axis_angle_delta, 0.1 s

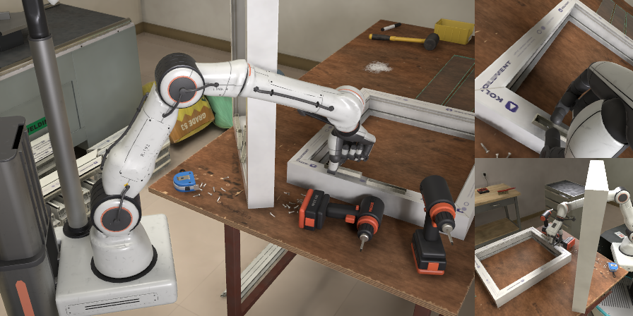R 675 131 85, -12 0 -99, 66 75 -8, 1, tips 24 50 154, 26 80 157, 9 64 89, -14 61 79, -31 60 72. Camera 153 -1142 975, 15 83 -53, 98 -19 -1

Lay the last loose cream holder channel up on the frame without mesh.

position: -0.1 -0.1 -0.5; gripper: 0.0; thumb: 0.0 0.5 -0.2; index: 0.1 -0.6 -0.3; middle: 0.0 0.0 0.0; ring: 0.0 0.0 0.0; little: 0.1 0.0 0.0
